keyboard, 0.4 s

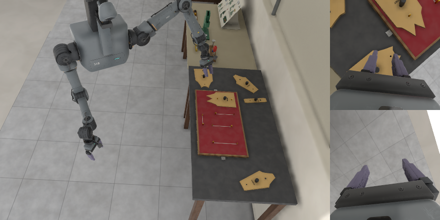R -366 1581 927, 19 98 -5, -37 3 -93, 94. L 402 1421 1533, 30 88 -37, -77 0 -64, 42. Base. Camera 2315, 4 77 63, 100 -5 0

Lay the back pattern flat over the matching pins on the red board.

L> a30 f7 w54 i1 e1 j1
